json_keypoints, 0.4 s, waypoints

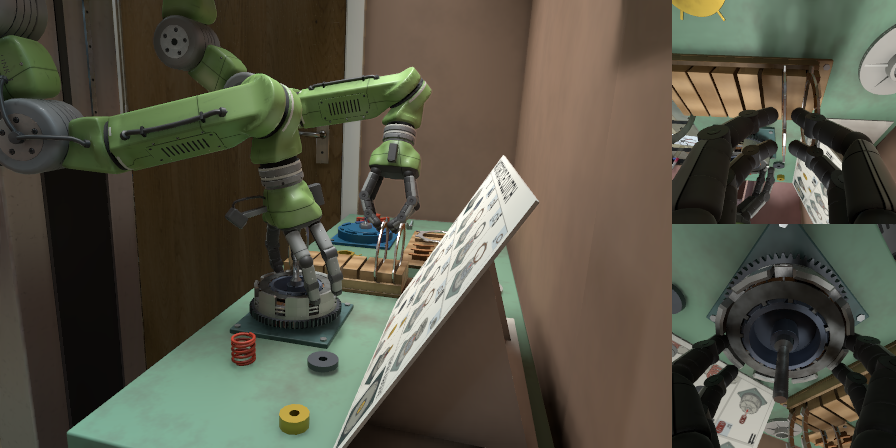R 432 -27 63, 17 15 -97, -78 62 -4, 105, tips 18 -60 146, 18 60 146, -18 58 147, -18 -57 147. L 493 173 115, 1 -39 -92, 99 11 -3, 12, tips 18 14 147, 18 -13 147, -18 -14 146, -18 13 146. Base. Camera 727 -634 306, -37 90 -23, 92 39 2
{"right": {"points": [411.3, -45.6, 180.0, 481.1, -66.0, 66.0, 383.3, 11.3, 60.5], "thumb": [18.2, -60.5, 146.5], "index": [18.4, 60.2, 146.1], "middle": [-18.4, 58.1, 146.7], "ring": [-18.4, -57.4, 147.2]}, "left": {"points": [492.0, 219.8, 225.6, 509.0, 174.9, 114.5, 477.7, 171.4, 115.6], "thumb": [18.5, 14.1, 146.8], "index": [18.4, -13.5, 146.6], "middle": [-18.4, -13.9, 146.1], "ring": [-18.4, 12.8, 146.5]}, "base": [0.0, 0.0, 0.000]}

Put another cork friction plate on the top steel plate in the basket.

{"right": {"points": [410.8, -45.8, 178.5, 482.1, -67.1, 64.7, 381.5, 11.3, 58.6], "thumb": [18.3, -62.6, 146.1], "index": [18.4, 62.1, 146.0], "middle": [-18.4, 60.0, 146.7], "ring": [-18.4, -59.4, 147.2]}, "left": {"points": [492.6, 219.7, 225.1, 503.7, 174.2, 114.2, 483.8, 172.0, 114.9], "thumb": [18.5, 5.6, 146.9], "index": [18.4, -6.6, 146.7], "middle": [-18.4, -7.7, 146.8], "ring": [-18.4, 5.7, 146.9]}}
